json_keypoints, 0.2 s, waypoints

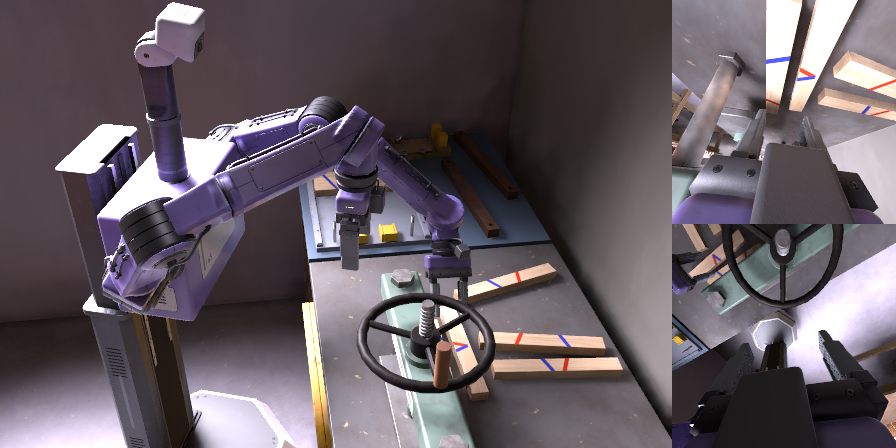R 470 -187 460, 0 0 -100, 0 -100 0, 94. L 632 55 129, 16 -55 -82, 96 29 0, 49. Base. Camera 667 -1169 1197, -19 80 -57, 98 22 -1
{"right": {"points": [469.9, -187.5, 580.1, 469.9, -130.4, 460.2, 469.9, -244.4, 460.1]}, "left": {"points": [612.1, 121.5, 227.2, 664.6, 65.2, 129.0, 598.9, 45.6, 129.0]}, "base": [0.0, 0.0, 0.000]}

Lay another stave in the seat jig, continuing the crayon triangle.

{"right": {"points": [470.1, -187.5, 580.0, 470.1, -130.5, 460.1, 470.0, -244.5, 460.0]}, "left": {"points": [601.6, 110.8, 184.0, 654.1, 54.5, 85.8, 588.3, 35.0, 85.8]}}
